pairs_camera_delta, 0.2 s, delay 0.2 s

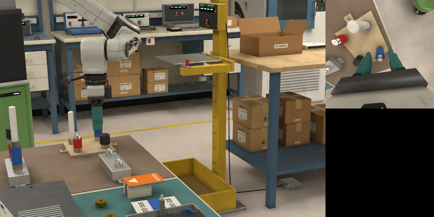R -197 45 1550, 2 97 25, -10 -25 96, 48. Base. Camera 1345, -2 -97 -25

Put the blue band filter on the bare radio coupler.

position x=+1 y=+21 z=+6 rotation rx=+0.1 ry=+0.0 rz=+0.0 grip=-40 | base forward=+0 left=+0 turn_left=+0.0
